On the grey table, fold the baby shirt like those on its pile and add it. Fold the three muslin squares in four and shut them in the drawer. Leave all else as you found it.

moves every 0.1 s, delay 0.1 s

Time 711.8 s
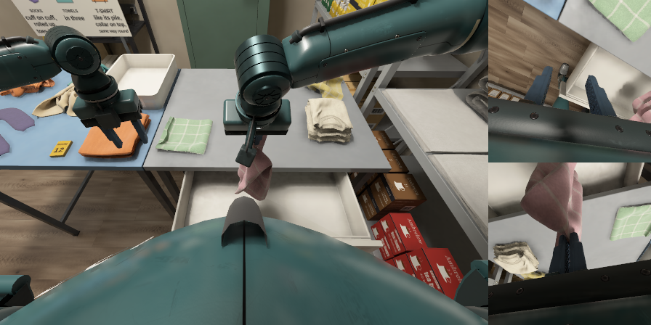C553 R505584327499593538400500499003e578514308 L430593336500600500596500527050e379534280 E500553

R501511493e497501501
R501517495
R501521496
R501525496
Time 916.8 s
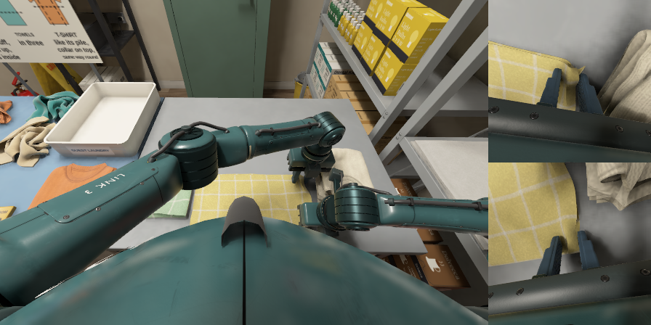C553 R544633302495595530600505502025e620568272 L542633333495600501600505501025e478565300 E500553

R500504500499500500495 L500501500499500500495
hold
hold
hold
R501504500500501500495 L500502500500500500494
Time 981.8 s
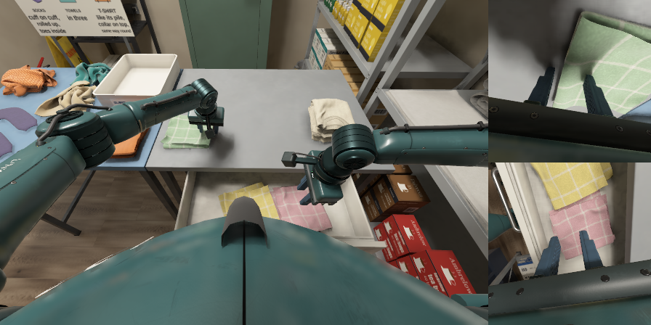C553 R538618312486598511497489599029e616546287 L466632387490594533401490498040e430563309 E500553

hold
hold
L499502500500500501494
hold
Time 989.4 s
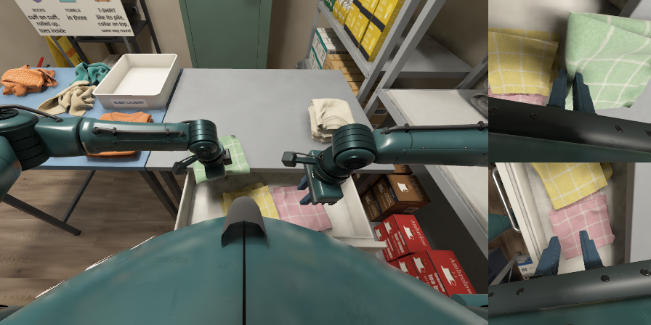C553 R538618312486598511497489599029e616546287 L482630335506597524477478595011e408558303 E500553

L501504479500502501500
L501505480
L501507481501501501500
L502508482501501501500
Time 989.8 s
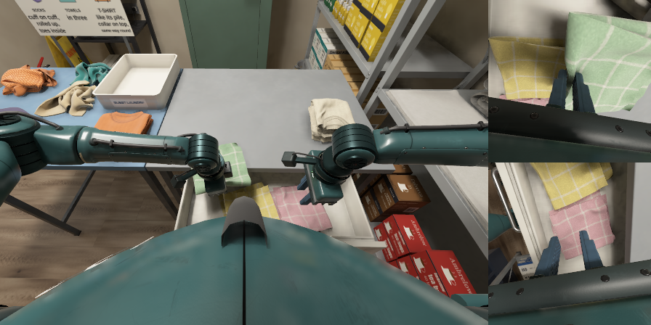C553 R538618312486598511497489599029e616546287 L482633326506597524480477595011e407560302 E500553

L502509483
L502510483500501501500e503505500
L501512484e504505500
L502512485501501501500
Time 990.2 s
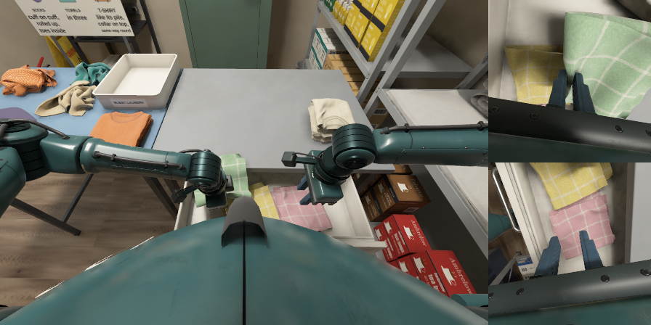C553 R538618312486598511497489599029e616546287 L483638318505597525481477595011e408563301 E500553

L501512486500500501500
L501512487499500501500
L501512488498501500500
L501512489
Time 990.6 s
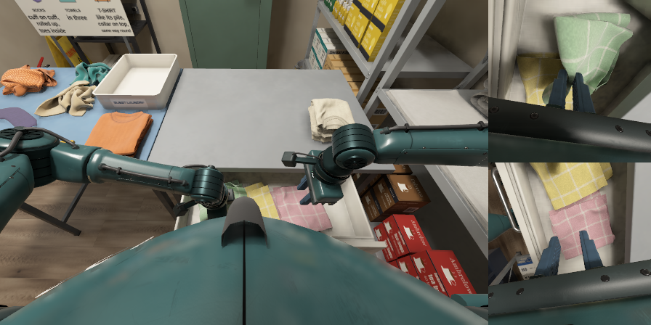C553 R538618312486598511497489599029e616546287 L484643313504597523482478596011e410567300 E500553

L500512490498501500500
L500512491498501501500
L500512492497501501500
L501512492496500500500
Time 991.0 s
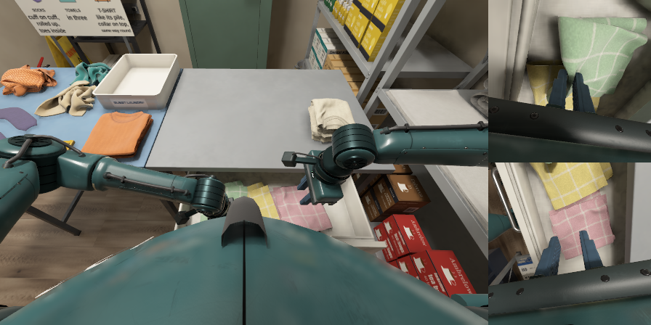C553 R538618312486598511497489599029e616546287 L484648310503598521484480597011e411570299 E500553

L501511493495501500500
L500510494495501500500
L500508495495501500500
L500507496496501500500
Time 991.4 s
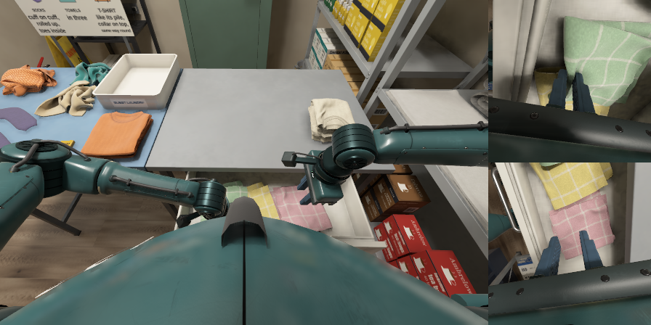C553 R538618312486598511497489599029e616546287 L484652307504599513485487598011e411572299 E500553

L500504498
L500501499499500500500
hold
hold
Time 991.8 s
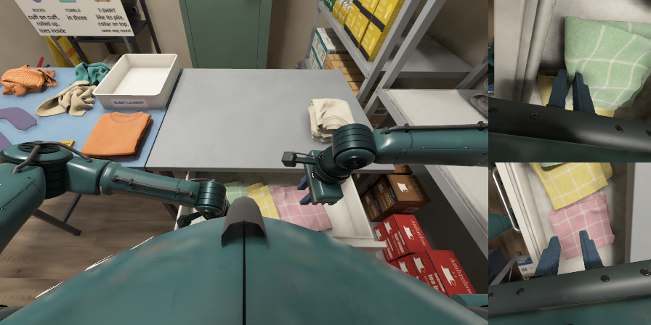C553 R538618312486598511497489599029e616546287 L484653306504599511485490598011e412572299 E500553

L500503501497497500500
L500506501493494500500
L500508500491493500500
L500507500492494499500
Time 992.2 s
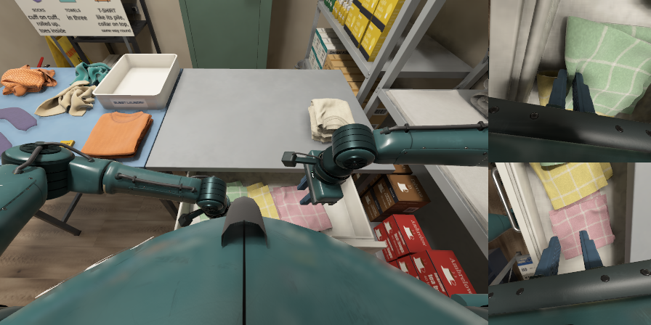C553 R538618312486598511497489599029e616546287 L484655306503600503479498598011e412573299 E500553

L500504500496496499500
L499502500499498500500
hold
L500500500
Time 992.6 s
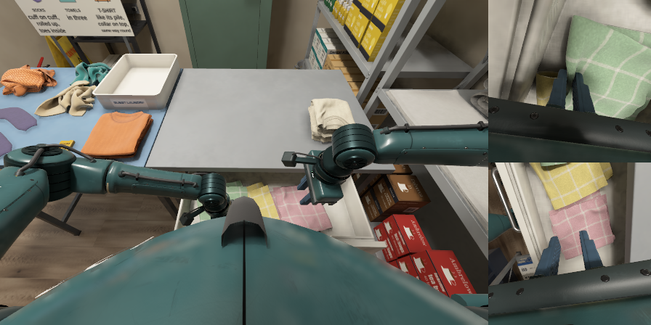C553 R538618312486598511497489599029e616546287 L484656306504600499475502597011e412574298 E500553

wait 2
L500500500500500500507
hold
L500500500500500500514
L500500500500500500505
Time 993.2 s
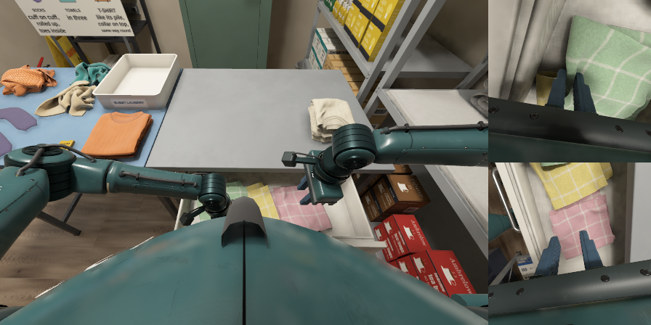C553 R538618312486598511497489599029e616546287 L484656306504600499475502597019e413574298 E500553

L500499500500500500503
hold
L500498501500500500511
L499495500
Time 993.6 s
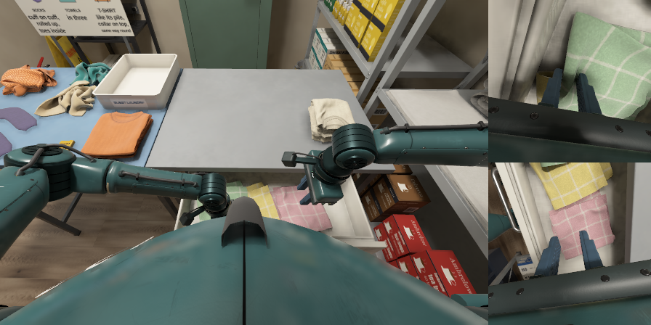C553 R538618312486598511497489599029e616546287 L484656306504600499475502597029e413573298 E500553

L499490499500500500503
L499486499
L499483500e497489504
L498481501500501500500
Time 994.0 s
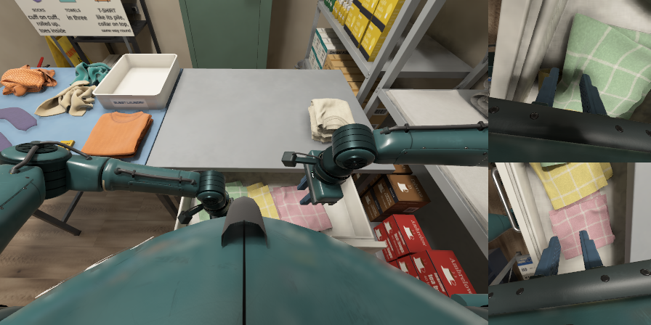C553 R538618312486598511497489599029e616546287 L483650306504600499475502597032e411570299 E500553

L496480502501502500500
L493478503502503500500
L491476504502504501503
L490475504502504501500
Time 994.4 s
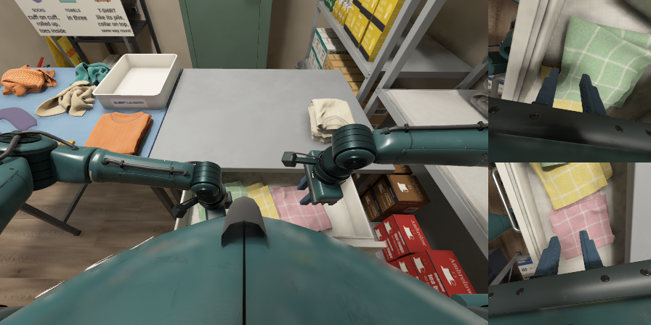C553 R538618312486598511497489599029e616546287 L481641307504600502479499598033e407565300 E500553

L489475505503504500503
L488477505503504500500
L486479506502504500500
L484479506501504499500
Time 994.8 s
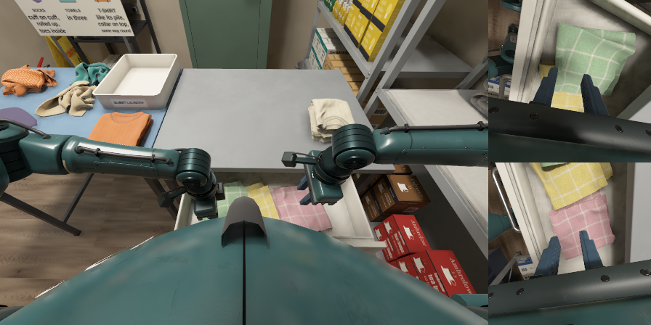C553 R538618312486598511497489599029e616546287 L476632309504600505484495599036e401558298 E500553

L481479506501504498505
L478479508501504498500
L475480509501504498500
L473480509501503497500e474483479
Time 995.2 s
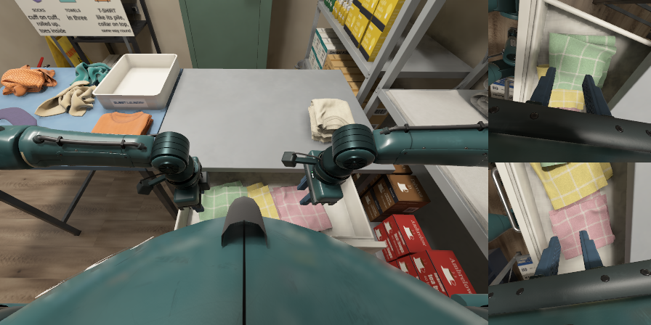C553 R538618312486598511497489599029e616546287 L468623312507600507490494599041e391551292 E500553

L471480510501503497505e474481477
L472482509501504498500
L473483509501503498500
L475485509501503498500
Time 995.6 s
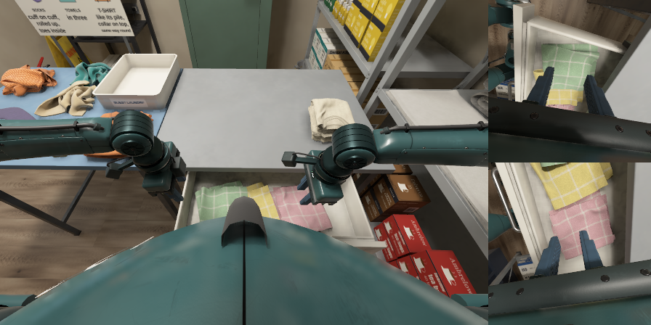C553 R538618312486598511497489599029e616546287 L454613317512599508496493600046e380545282 E500553

L478487508501503499504
L482489506501502499500
L488492504
L494496502
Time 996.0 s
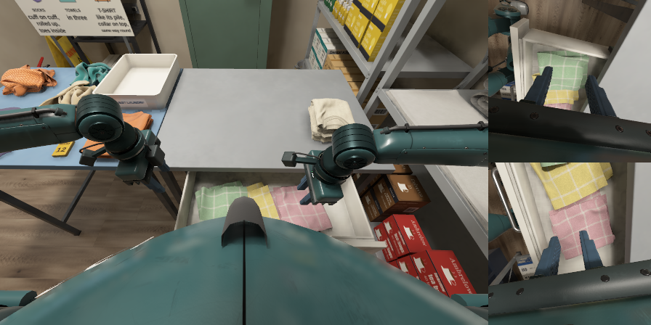C553 R538618312486598511497489599029e616546287 L446608319514599509498491600050e376542275 E500553

hold
hold
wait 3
L501501499
hold
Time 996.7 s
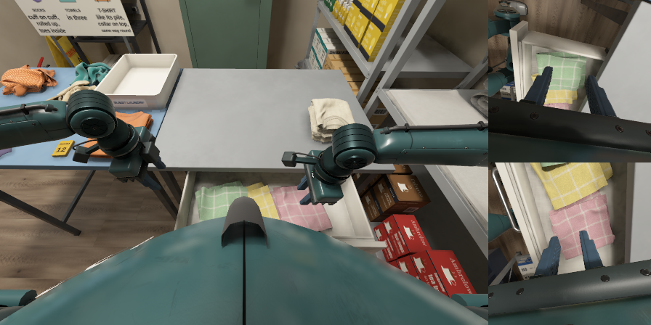C553 R538618312486598511497489599029e616546287 L446608319514599509498491600050e376542275 E500553

hold
hold
R497501495500500499500
R493502488499500498500
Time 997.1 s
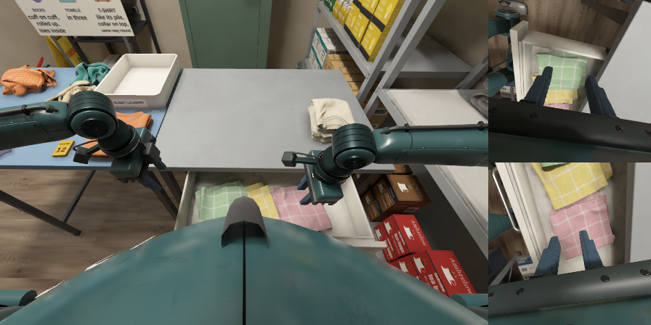C553 R538618312487599511497489599029e616546288 L446608319514599509498491600050e376542275 E500553

R490503483499501498500e490501510
R489504481499501497500
R488505480499501497500
R487505478499501497500
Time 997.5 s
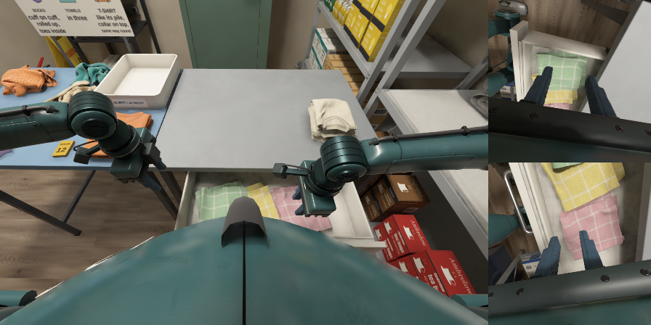C553 R532621303491599509498491600029e611548292 L446609319514599509498491600050e376542275 E500553

R487505477498502497500
R487506477498501497500
R488507478499501497500
R490507480500501497500
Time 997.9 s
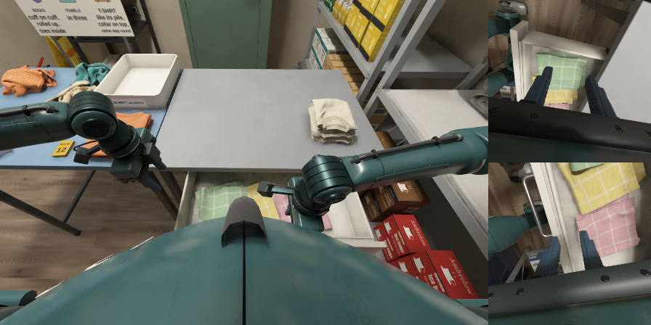C553 R527623294495600508499492600029e603553298 L446609319514599509498491600050e376542275 E500553

R491508480
R491511479500500499500
R491514479500500499500
R492516479500500499500
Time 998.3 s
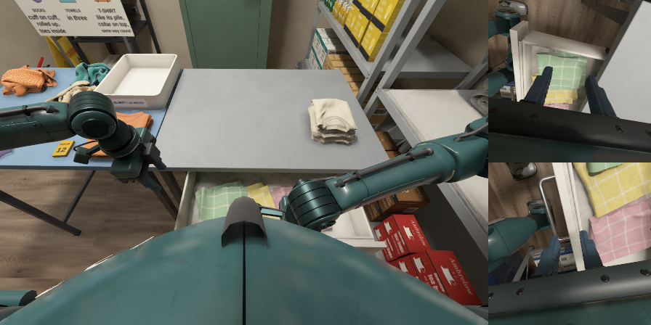C553 R523628285498600508500492600029e596559301 L446608319514599509498491600050e376542275 E500553

R493517481e483516503
R493518483500500499500
R495519486501500499500
R497520490501500499500
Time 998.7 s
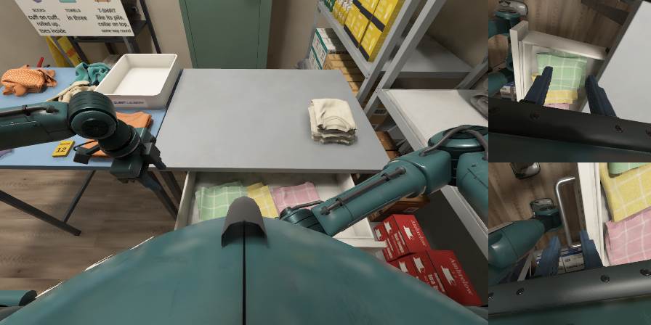C553 R521635278499600509499491600029e589567302 L446608319514599509498491600050e376542275 E500553

R499521495502500499500
R499521498504500500503
R499520500505500500500
R500517500504500500495
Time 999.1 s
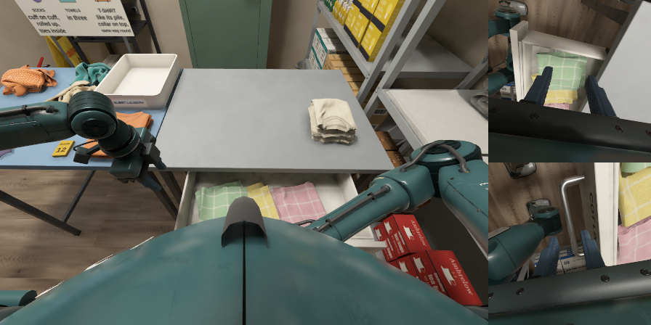C553 R520645276500599514499486599032e586573300 L446608319514599509498491600050e376542275 E500553

R500510500
R500503500501500500500
hold
hold
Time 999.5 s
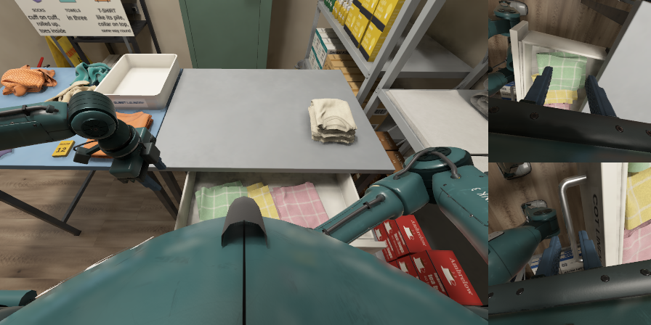C553 R520647276500599516499484599028e586575299 L446608319514599509498491600050e376542275 E500553

hold
hold
R500506502501500500500
R500512503502500500500
R499517503502500500500
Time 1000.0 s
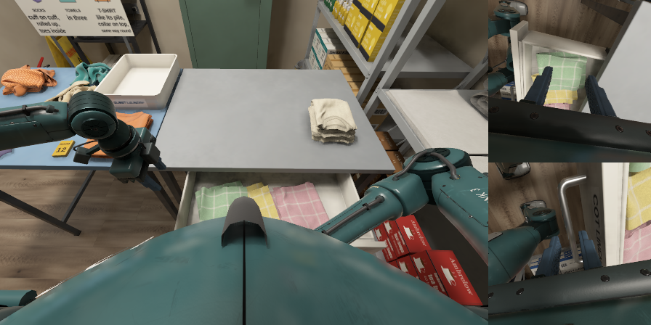C553 R520650277500599517499483599028e586576298 L446608319514599509498491600050e376542275 E500553

R499518504503500500500
R500517504e497505498
R500513503502500501500e498503499
R500507502
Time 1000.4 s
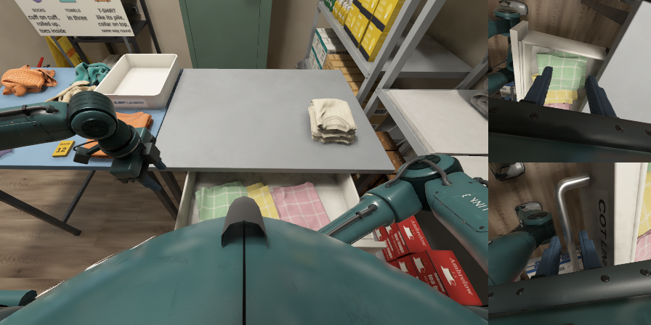C553 R520657278500598520499480598028e584578297 L446608319514599509498491600050e376542275 E500553

hold
hold
R500500500500500500493
hold
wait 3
